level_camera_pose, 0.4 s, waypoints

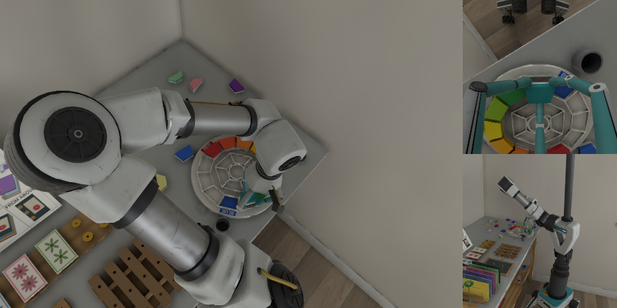R 109 765 258, -7 100 -2, -97 -6 22, 39, tips 0 -22 200, 19 12 200, -28 16 201. Base. Camera 818, 7 88 46, 100 -7 0
R527691314493600498403494522039t500500500i500500500m500500500 B500500500

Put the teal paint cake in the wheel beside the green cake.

R528694314494600498402494521023t500502500i495500498m509495498
